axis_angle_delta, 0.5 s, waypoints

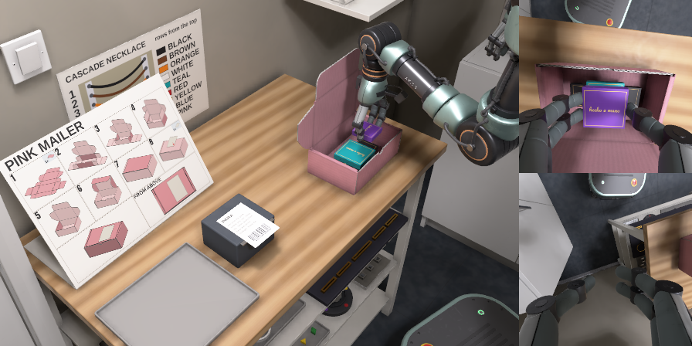R 411 -230 210, 17 15 -97, -2 99 15, 25, tips 0 -22 145, 12 21 146, -12 20 146. L 438 195 122, 0 0 -100, -31 95 0, 49, tips 0 32 145, 12 -34 146, -12 -34 147. Base. Camera -333 1017 927, 63 -41 -65, -56 -83 -1

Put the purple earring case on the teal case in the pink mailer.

right position: 0.1 0.2 0.0; rotation: -0.94 0.35 0.01 0.1; thumb: 0.0 0.0 0.0; index: 0.0 0.0 0.0; middle: 0.0 0.0 0.0
left position: 1.8 0.8 -1.5; rotation: -0.98 0.18 0.02 0.2; gripper: 3.4; thumb: 0.0 -1.5 -0.4; index: 0.0 1.5 -0.3; middle: 0.0 1.3 -0.2
